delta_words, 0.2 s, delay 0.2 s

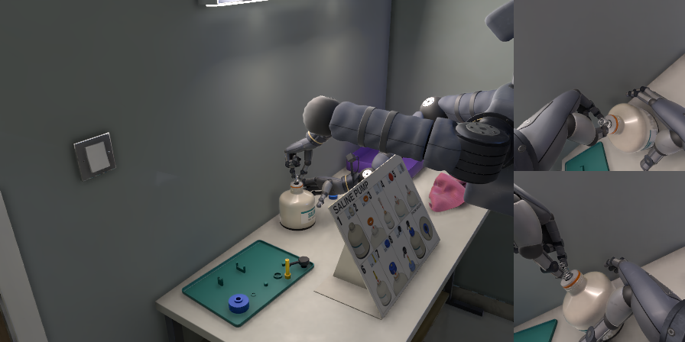R 123 689 1350, -83 39 -41, -44 0 90, 96, tips 15 -30 113, 21 123 113, 4 123 114, -13 124 110, -29 119 91. L 98 600 1337, -15 97 -19, 78 0 -63, 4, tips 15 -33 125, 16 -61 126, 7 -44 66, -10 -42 59, -21 -41 54. Base. Camera 775, -2 40 92, 100 6 0

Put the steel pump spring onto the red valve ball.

R right 0t500500500i500500500m500500500r500501499l500501498 L right 1 down 6 away 1 tipaway 4 tipright 3 close 4t500494498i501507497m500500500r500501500l500500500 B500500500
